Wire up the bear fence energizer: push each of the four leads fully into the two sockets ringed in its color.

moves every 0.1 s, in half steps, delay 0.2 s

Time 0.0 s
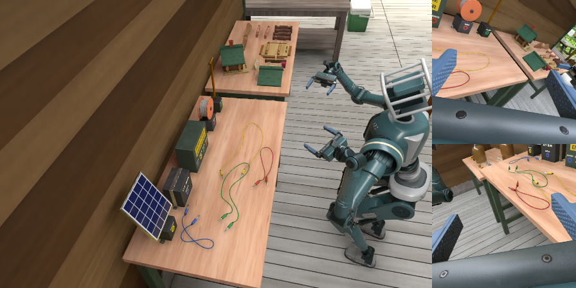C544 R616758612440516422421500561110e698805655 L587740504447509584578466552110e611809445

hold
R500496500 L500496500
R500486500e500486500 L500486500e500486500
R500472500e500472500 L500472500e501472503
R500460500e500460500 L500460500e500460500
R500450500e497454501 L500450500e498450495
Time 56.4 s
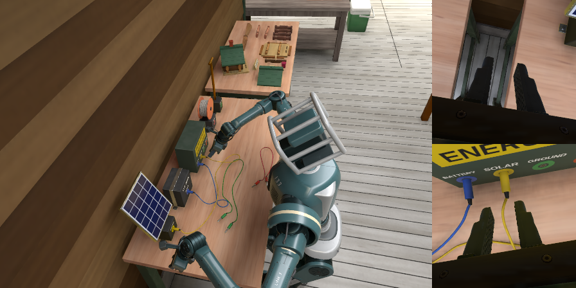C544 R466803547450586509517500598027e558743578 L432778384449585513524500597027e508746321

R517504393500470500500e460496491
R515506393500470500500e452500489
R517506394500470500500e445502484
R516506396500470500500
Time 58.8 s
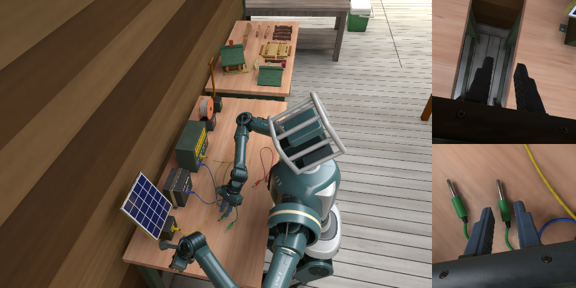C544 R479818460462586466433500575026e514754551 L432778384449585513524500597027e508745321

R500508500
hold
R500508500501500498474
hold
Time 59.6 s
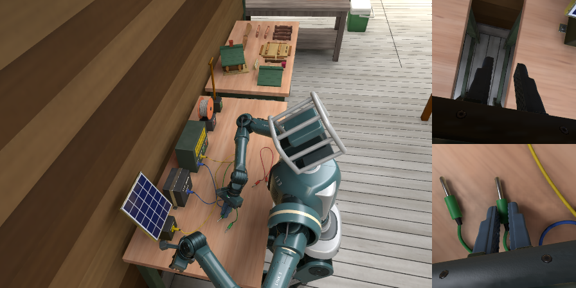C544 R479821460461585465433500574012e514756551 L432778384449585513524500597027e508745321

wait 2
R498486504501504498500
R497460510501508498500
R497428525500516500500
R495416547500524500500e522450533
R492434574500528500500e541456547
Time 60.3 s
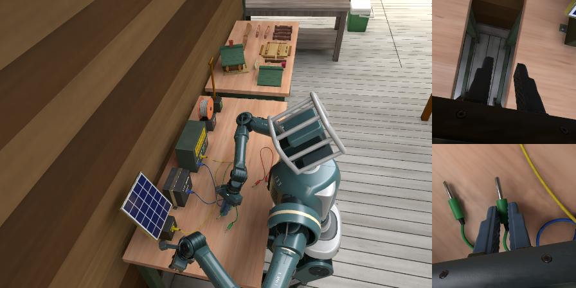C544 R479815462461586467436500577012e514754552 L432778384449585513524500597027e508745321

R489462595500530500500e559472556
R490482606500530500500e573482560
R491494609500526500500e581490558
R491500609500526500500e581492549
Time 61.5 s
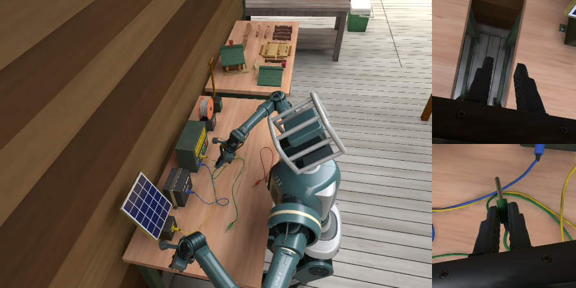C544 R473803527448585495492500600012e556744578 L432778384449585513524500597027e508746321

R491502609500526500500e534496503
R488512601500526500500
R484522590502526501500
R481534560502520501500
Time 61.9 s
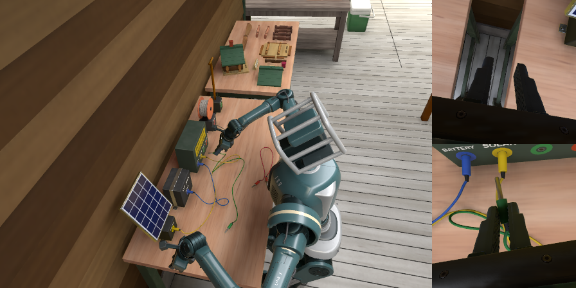C544 R471803551449586505511501599012e566743579 L432778384449585513524500597027e508746321

R480540531500514500500
R488528510500508500500
hold
hold
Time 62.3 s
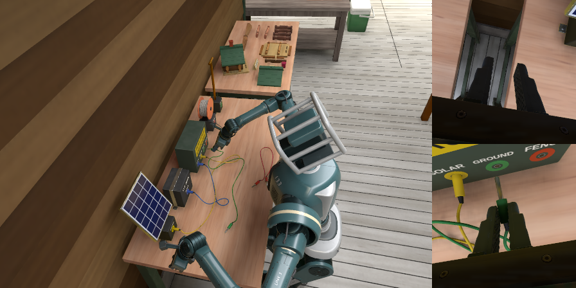C544 R468811563450586512525501597012e565745579 L432778384449585513524500597027e508745321

hold
R489504504
R481510506502498501500
R480508504
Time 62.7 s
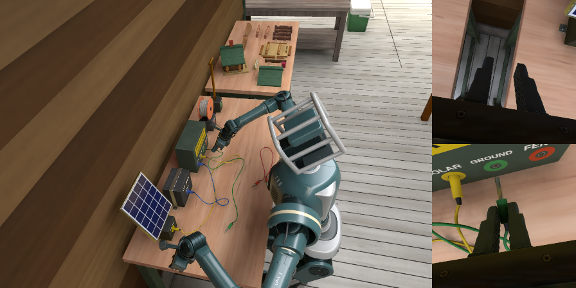C544 R467811563450585513525500597012e564745579 L432778384449585513524500597027e508745321

R485504504
R485500504
R482500505
R480500504
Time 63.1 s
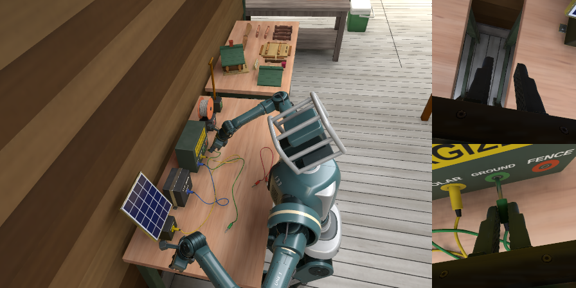C544 R463813564449585513524500597012e561746578 L432778384449585513524500597027e508745321

R478500505
R472500506
R472500506
R470500507
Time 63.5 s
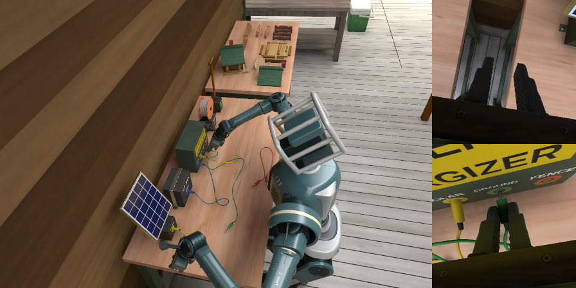C544 R459813565450585513524500597012e557746578 L432778384449585513524500597027e508745321

R470500507
R479500505e486494497
R489500504 Le501496498
R497500501
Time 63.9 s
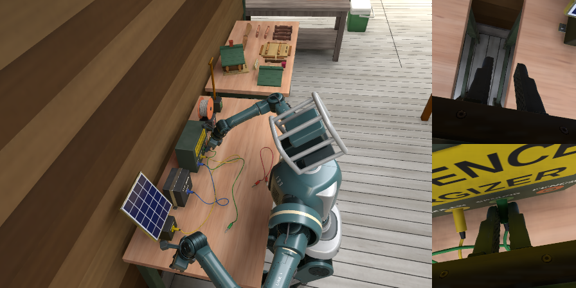C544 R457813565451586512525500597012e554746577 L433777384449585513524500597027e508745321

R504500500
R505500498
hold
hold
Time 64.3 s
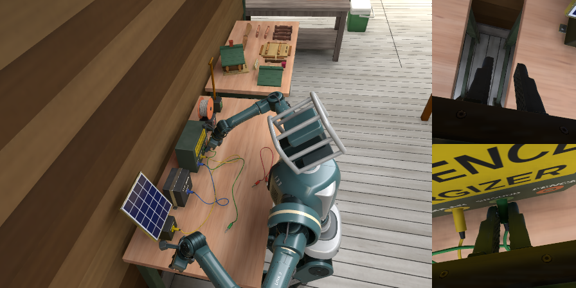C544 R457813565450585513524500597012e554745577 L432778384449585513524500597027e508745321

R504500497500500500515
hold
hold
hold
R505490498
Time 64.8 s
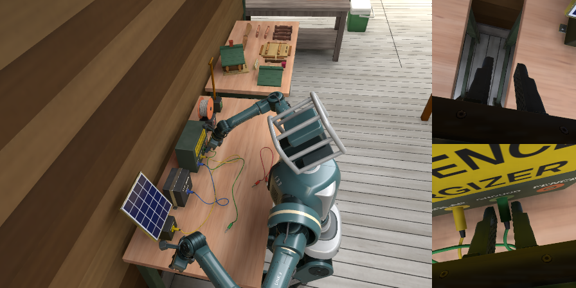C544 R458813565450585513525500597024e555745577 L432778384449585513524500597027e508745321

R518470495
R538454487500494500500
R562448475500482500500
R564456451500474500517
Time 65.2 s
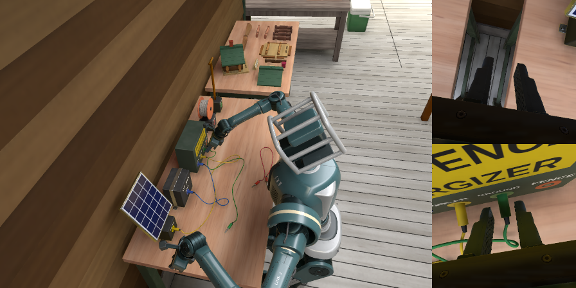C544 R459810565449585513525500597027e557744578 L432778384449585513524500597027e508745321

R548476421500470500500
R530492399500470500500
R520500392498470499500
R516504390498470499500
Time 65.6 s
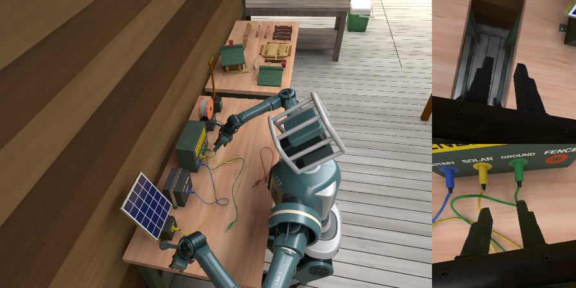C544 R471801554448585504508499600035e569743579 L432778384449585513524500597027e508745321

R516506390500470500500
R516504390501472498500e449498495
R516504390501472498500e442496491
R516504390500470500500e437500487
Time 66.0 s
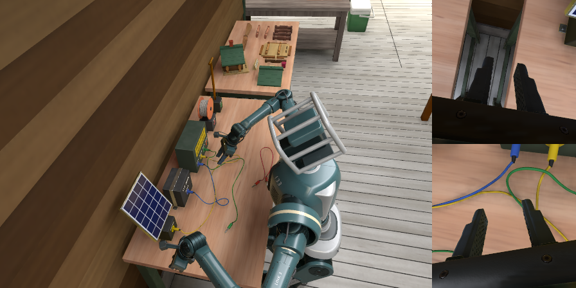C544 R475801530448585493485500599044e564743579 L432778384449585513524500597027e508745321

R516504390498470499500
R516504392498472499500
R518504391500472500500
R517504393500472500500e418502464
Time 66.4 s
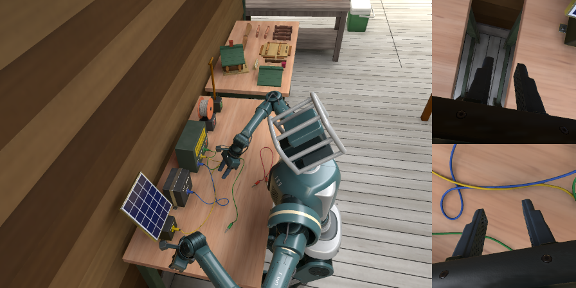C544 R479802506451585482464500593044e550743576 L432778384449585513524500597027e508745321

R517504393500470500500
R517506393500470500500
R517510393500472500500
R517516394500472500500e422516432
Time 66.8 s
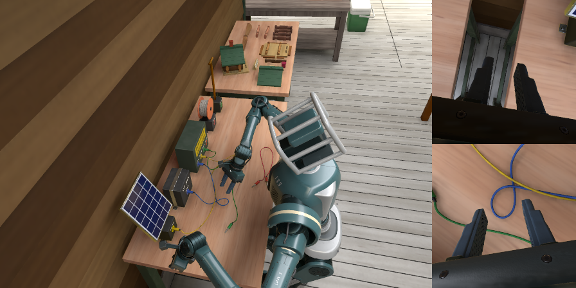C544 R483803482456585472445499583044e531745568 L432778384449585513524500597027e508745321

R517522397500470500500e428512429
R516524410500474500500
R512522430500480500500
R508514457498488499500
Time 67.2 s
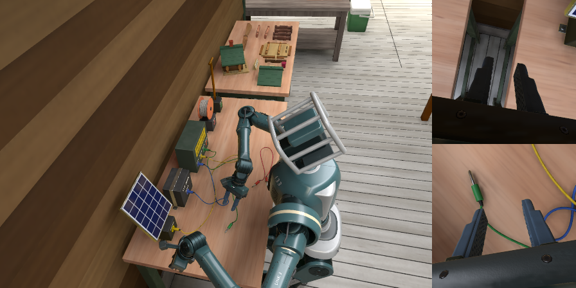C544 R486806459464585463428499569044e514748553 L432778384449585513524500597027e508745321

R504506482
hold
hold
R494522495500498500482
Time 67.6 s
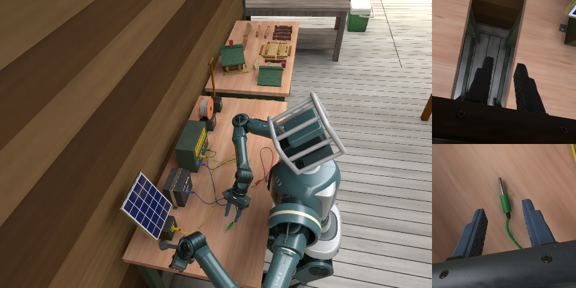C544 R488809448468585459421500562044e508751545 L432778384449585513524500597027e508745321

R488544488500496500500
R488552488
R493548492e498524490
R497534496
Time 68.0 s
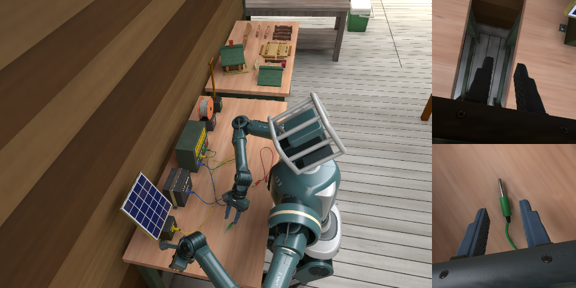C544 R487814447469585459420500561033e508754544 L432778384449585513524500597027e508745321

R500520500
hold
R500508500502500501500
R500508500502500501474
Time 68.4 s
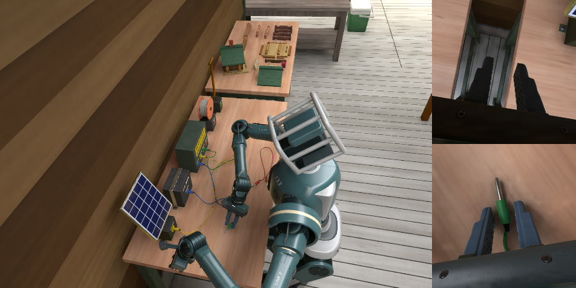C544 R486821446469585458420500560026e508758542 L432778384449585513524500597027e508745321

hold
hold
hold
hold
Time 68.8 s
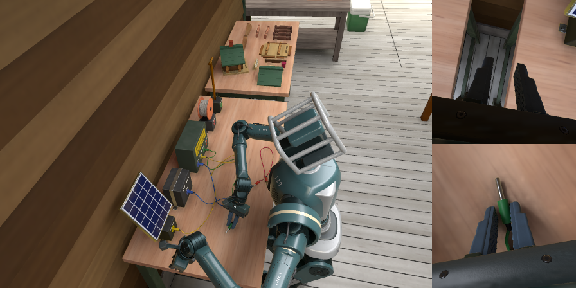C544 R487821445469585458420500560014e507759542 L433778384449585513524500597027e508745321

hold
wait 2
R493486510502504501500
R492460516502510501500
R495428524500516500500
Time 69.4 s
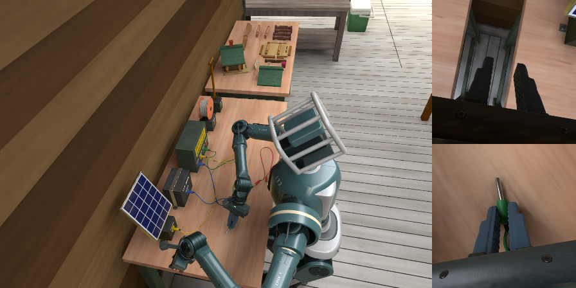C544 R487821445468585458420500560012e507759542 L432778384449585513524500597027e508745321

R494414539500524500500e510444529
R492428565500528500500
R490452589500530500500
R489476604500528500500
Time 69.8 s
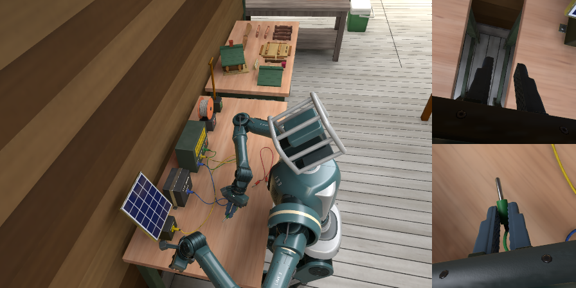C544 R485805453462585463430500571012e509751546 L432778384449585513524500597027e508745321

R489492608500526500500
R489500608500526500500e583488568
R489502608500526500500
R489500608500526500500
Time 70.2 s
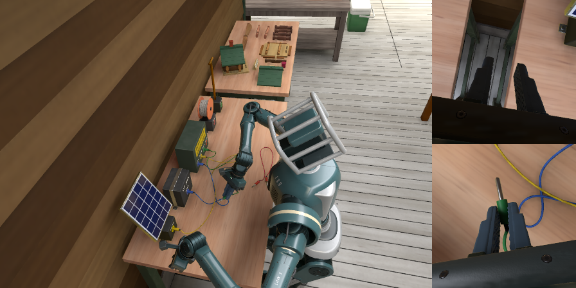C544 R483801475455585472446500584012e523747562 L432778384449585513524500597027e508745321

R489500608500526500500
R489500608500526500500
R488500610500526500500
R489500608500524500500e577492520
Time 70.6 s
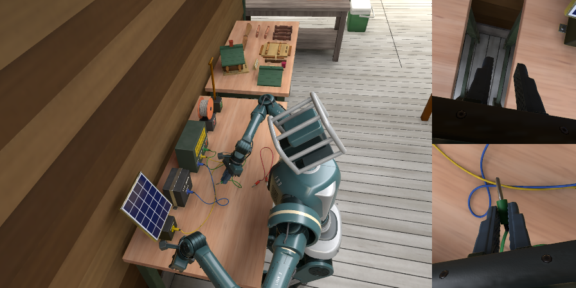C544 R480801499451585481463500593012e542745573 L432778384449585513524500597027e508745321

R489500608500524500500e569488514
R488498610500526500500
R490500611500526500500
R491500609502526501500
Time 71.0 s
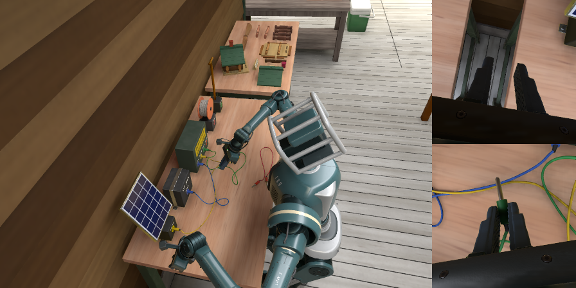C544 R478801523448585490482500598012e560744578 L432778384449585513524500597027e508745321

R491500609502526501500
R491500609500526500500
R491500609500526500500
R491500609500526500500
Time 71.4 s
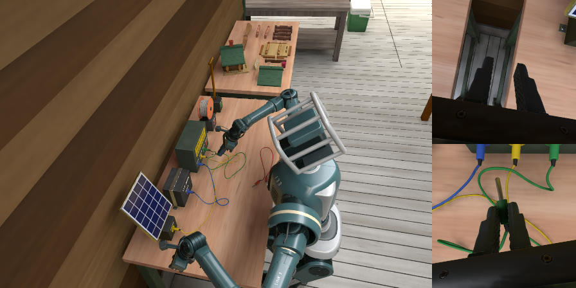C544 R476801547447585501501500600012e571743579 L432778384449585513524500597027e508745321

R491498605502524501500
R493498586502520501500
R496500563500514500500
R499500533500508500500
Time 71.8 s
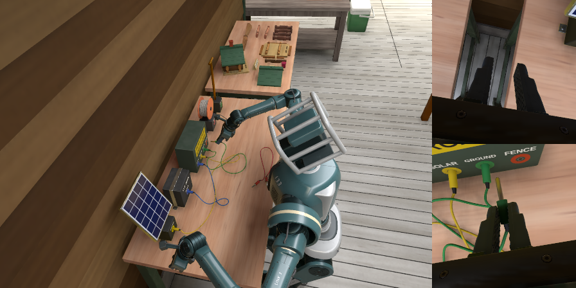C544 R474801571448585510520500598012e575743579 L432778384449585513524500597027e508745321

R499500511
hold
hold
hold
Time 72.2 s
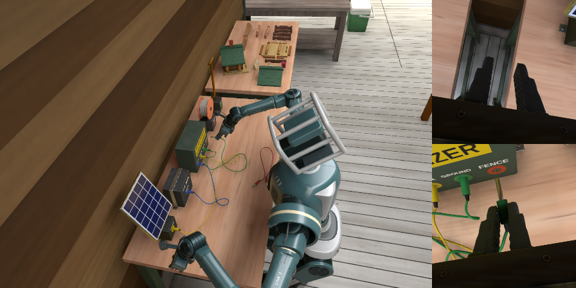C544 R474801577449585513525500597012e576744579 L432778384449585513524500597027e508745321

B500498500
B500495500
B500491500
B500488500
B500485500
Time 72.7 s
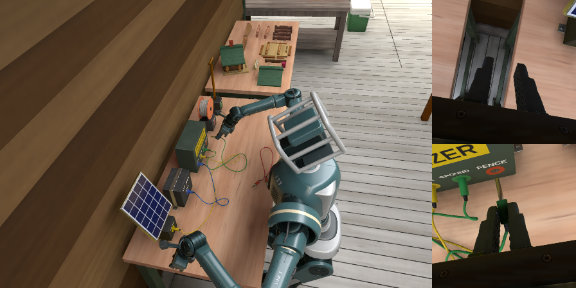C544 R474801578449585513525500597012e576744580 L433778385449585513524500597027e509745322

B500482500
B500478500
B500475500
B500473500
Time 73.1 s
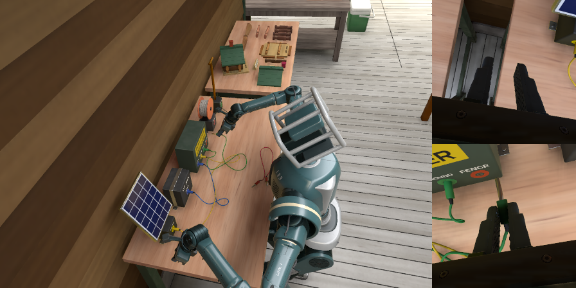C544 R476801585449585513524500597012e578744586 L434778392449585513524500597027e510745328

B501471500
B501468500
B500466500
B500465500
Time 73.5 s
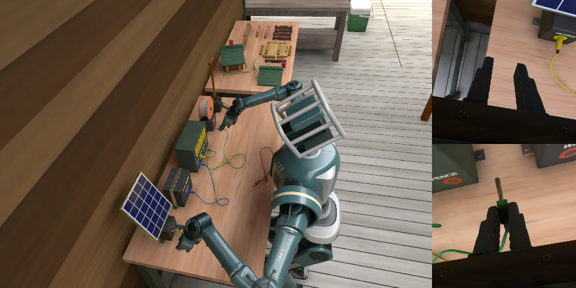C544 R479801597449585513524500597012e580744597 L437778404449585513524500597027e513745340

B500464500
B500462500
B500461501
B501462501
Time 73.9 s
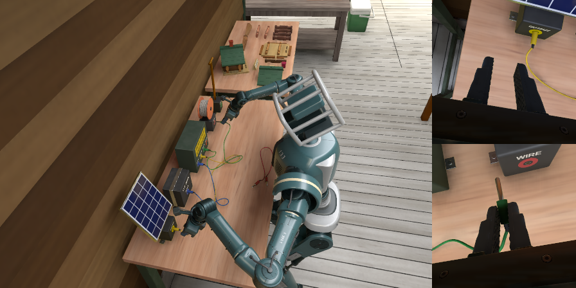C544 R483801612449585513524500597012e584744612 L441778419449585513524500597027e517745355

B501462500
B500462500
B500462500
B500463500
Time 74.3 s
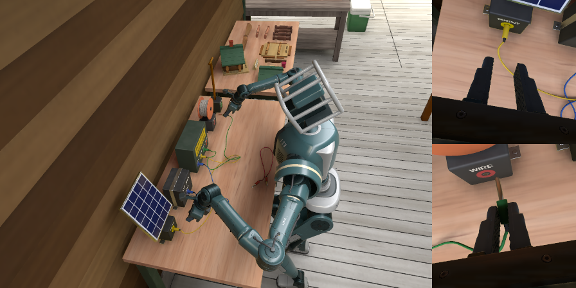C544 R487801628449585513524500597012e588744629 L445778436449585513524500597027e521745371

B500465500
B500466500
B500468500
B500470500
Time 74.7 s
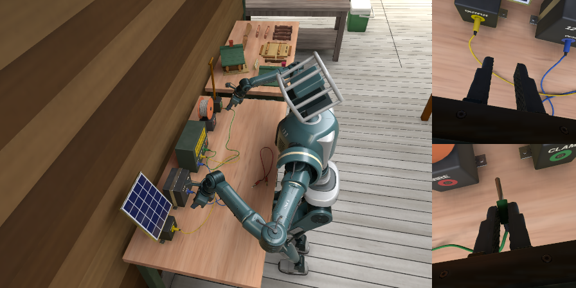C544 R491801644449585513524500597012e592744645 L449778451449585513524500597027e525745387

B501473500
B501475500
B500478500
B500481500
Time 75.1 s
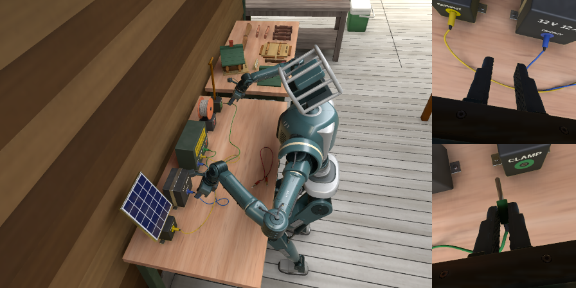C544 R494801656449585513524500597012e595744658 L452778464449585513524500597027e528745400

B500484500
B500487500
B500491500
B500495500
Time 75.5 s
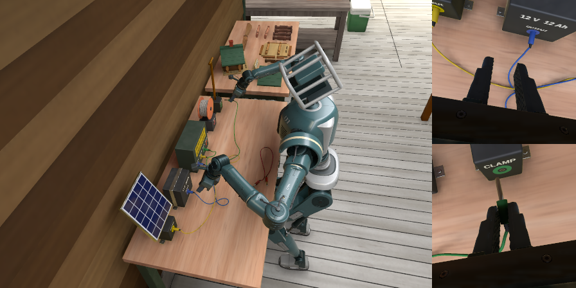C544 R496801664449585513524500597012e597744666 L454778472449585513524500597027e530745408

hold
hold
hold
hold
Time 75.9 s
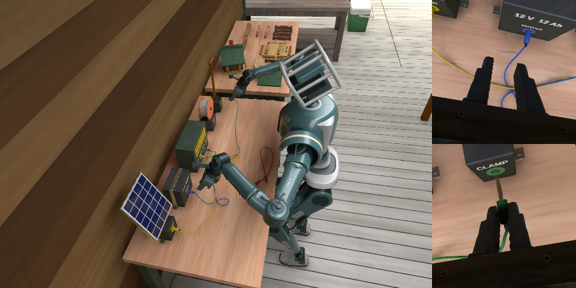C544 R496801666449585513524500597012e598744669 L455778473449585513524500597027e531745411

R491522500
R483542498
R480548499
R482542500500502500500
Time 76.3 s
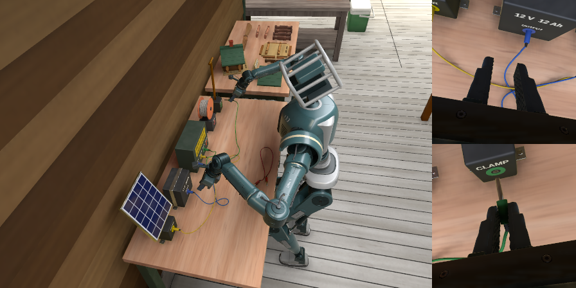C544 R495804666449585513524500597012e597744668 L455778473449585513524500597027e531745411

R482530500
R483518503
R483506503
R485502504
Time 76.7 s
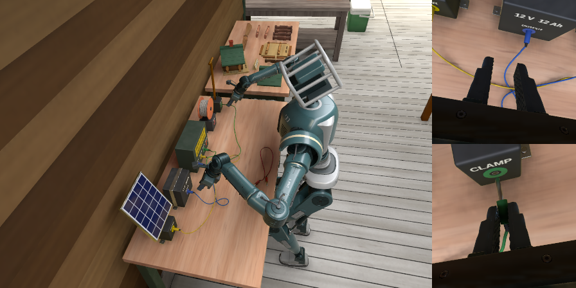C544 R491812666449585513525500597012e591746668 L455778473449585513524500597027e531745411

R479500505
R474500507
R471500508
R470498507
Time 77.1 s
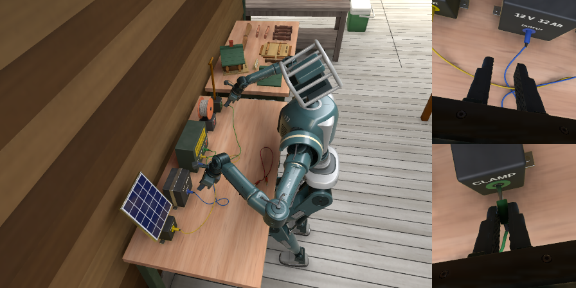C544 R487813667449585513525500597012e588747668 L455778473449585513524500597027e531745411

R466498510
R462498510
R477498506
R491500505
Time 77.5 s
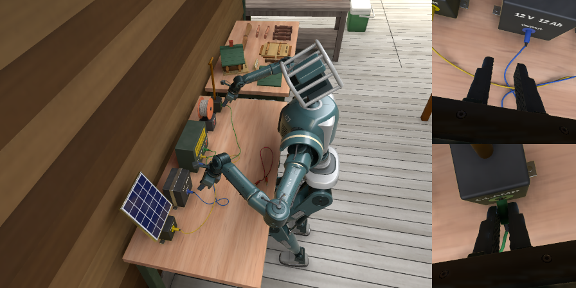C544 R483813668451586512525501597012e582747667 L455778473449585513524500597027e531745411

R499500502
R505500498
R505500498
R505500498
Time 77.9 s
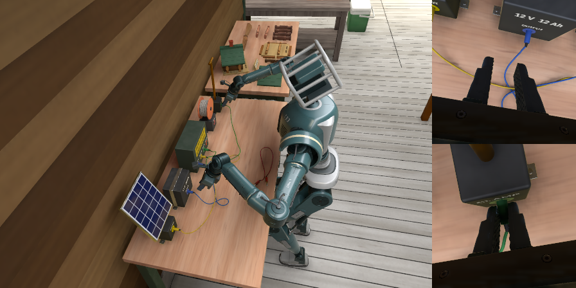C544 R483813668450586513525500597012e582747667 L455778473449585513524500597027e531745411

hold
hold
R505500498499500502515
hold
hold
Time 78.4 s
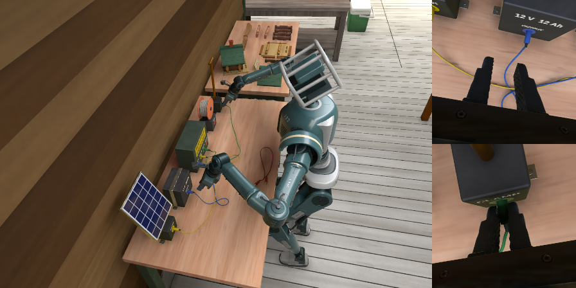C544 R483813668449585513525500597012e583747668 L455778473449585513524500597027e531745411

hold
R507488499
R520468496
R538452486500494500500
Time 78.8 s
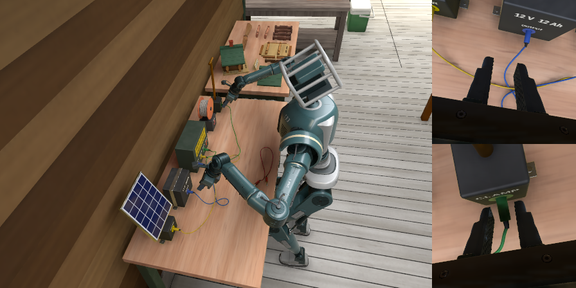C544 R484813667449585513525501597027e584747668 L455778473449585513524500597027e531745411

R562446470501484498500
R563456444501478498517
R545478413500476500500
R526494393500474500500
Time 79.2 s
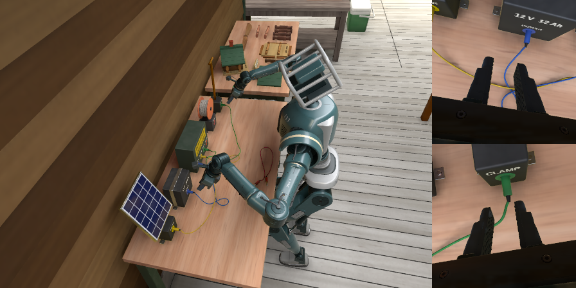C544 R494802663448585510518500598027e594745669 L455778473449585513524500597027e531745411

R516502385499474497500
R514502386499476497500e474498503
R514502386500476500500e464494500
R514502386500476500500e461500498
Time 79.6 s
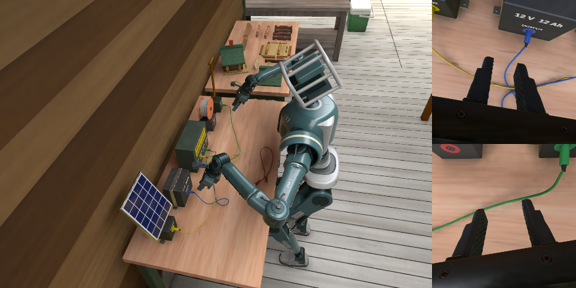C544 R500801640448585500499500600044e598744668 L455778473449585513524500597027e531745411

R514504386499476497500
R516504387499476497500
R517504388500476500500
R517502388500476500500
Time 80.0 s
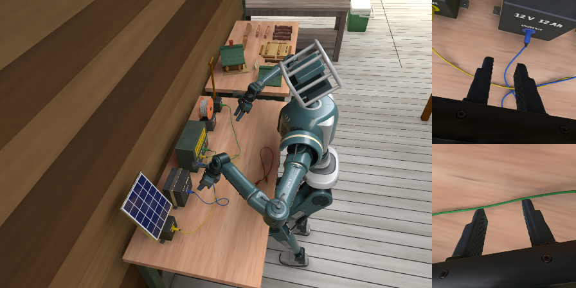C544 R503801615449586491481499598044e589744668 L455778473449585513524500597027e531745411

R519502389501476498500e419508482
R520502387501476498500e409504473
R522502388498476499500e409506464
R524504389498476499500e408510457
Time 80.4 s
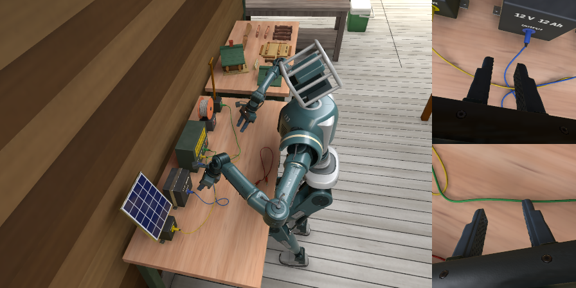C544 R507802590452586482464499593044e573747665 L455778473449585513524500597027e531745411

R525504392501476498500
R525502390501476498500
R525502390500476500500
R525502390500476500500e414512417
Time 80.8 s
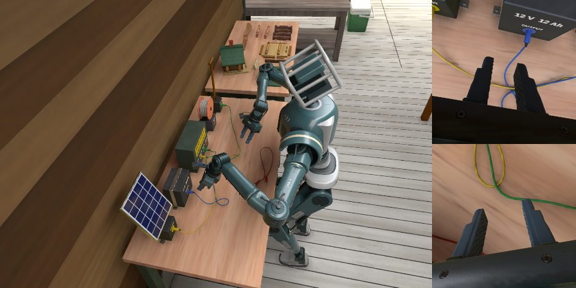C544 R512802566457586474448499585044e552749656 L455778473449585513524500597027e531745411

R527504391500476500500e421510407
R527506391500476500500e431512401
R529510392501476498500e441514399
R528516393501476498500e451516400
